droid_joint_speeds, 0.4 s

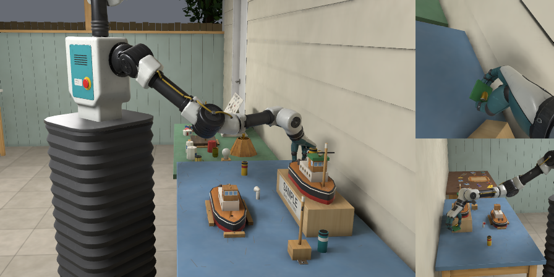R joints 21 47 66 50 -57 -13, 492 -595 81, 0 -1 -100, 99 -11 0, 48, tips 15 16 124, 24 79 125, 6 79 125, -10 42 57, -22 41 52. Torso joints 448. Base. Camera -972 -1360 577, 74 63 -24, 65 -76 1

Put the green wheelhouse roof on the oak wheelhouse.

[-0.17, 0.39, 0.34, 0.76, -0.27, -0.56, 0.65, 0.000, 0.000, 0.000, 0.000, 0.000, 0.000, 0.000, 0.000, 0.000, 0.000, 0.003, -0.002, -0.001, 0.003, -0.003, 0.000, 0.000, 0.000, 0.000]
